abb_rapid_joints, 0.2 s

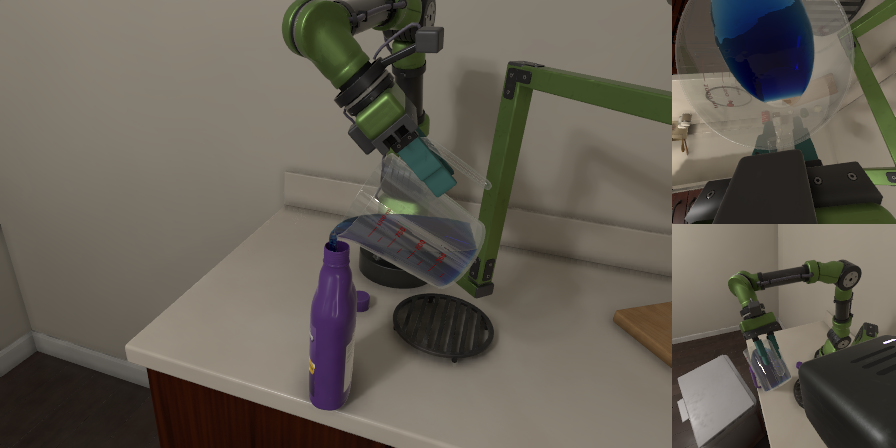R joints -37 11 1 85 0 122 30, 185 329 354, -59 39 -71, -55 -84 -1, 26. Camera 534 758 552, -40 -80 -44, -90 43 4
MoveAbsJ [-37.3,10.9,1.0,85.3,0.2,121.7,30.1], vmax, fine, tool0;
g_MoveTo 26.2;

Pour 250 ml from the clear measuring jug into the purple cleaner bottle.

MoveAbsJ [-36.6,11.2,0.9,84.9,0.1,123.2,29.0], vmax, fine, tool0;
g_MoveTo 0.6;
